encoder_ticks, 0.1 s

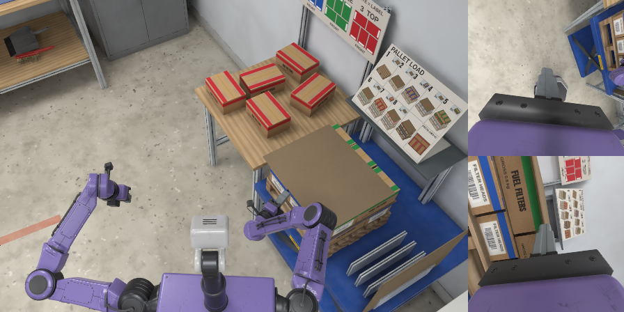R joints 101 18 38 102 -28 132 3, 597 -230 179, 81 -58 0, 0 0 100, 0. L joints 139 90 67 118 68 109 -6, 446 362 354, 34 -19 -92, -7 -98 18, 0. Torso joints 683. Base. Camera -349 -92 1705, 60 4 -80, 5 -100 -2
3200,2251,2482,3204,1727,3555,2079,0,3627,3067,2808,3391,2818,3285,1980,0,683,0,0,2048

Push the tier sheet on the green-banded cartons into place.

3194,2276,2495,3202,1712,3539,2070,0,3626,3068,2808,3392,2818,3284,1980,0,684,0,0,2048
